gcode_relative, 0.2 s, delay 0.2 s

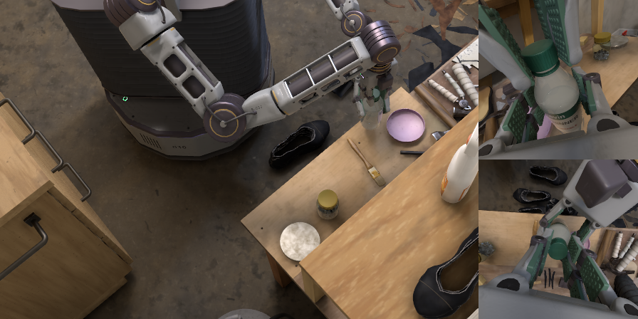R 620 -325 606, 0 1 -100, 85 52 1, 27. L 622 -333 531, 21 -90 -38, -97 -23 1, 54. Camera 536 -1173 2081, -15 40 -90, 99 9 -13

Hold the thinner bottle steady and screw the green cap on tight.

T1 G91 G1 X0.3 Y0.2 Z0.4 A0.1 B-0.3 C-13.2 S14.8
T2 G91 G1 X0.0 Y0.0 Z0.0 A0.0 B0.0 C0.0 S42.8
